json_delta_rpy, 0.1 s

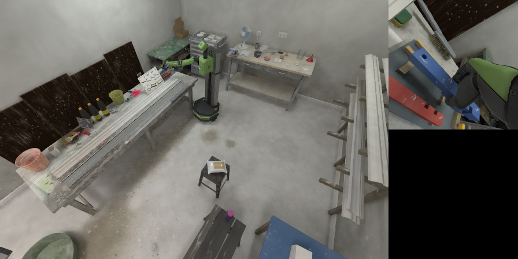R 416 -726 845, -42 -10 -90, 33 -94 -4, 25, tips 15 26 124, 21 66 125, 5 66 125, -13 65 122. Base. Camera 1547 1851 2388, -36 -54 -76, -81 59 -4

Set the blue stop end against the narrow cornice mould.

{"arm": {"position": {"x": -4.6, "y": 16.8, "z": 14.5}, "rotation": {"roll": -0.5, "pitch": 2.8, "yaw": 1.4}, "grip": 0.10}}
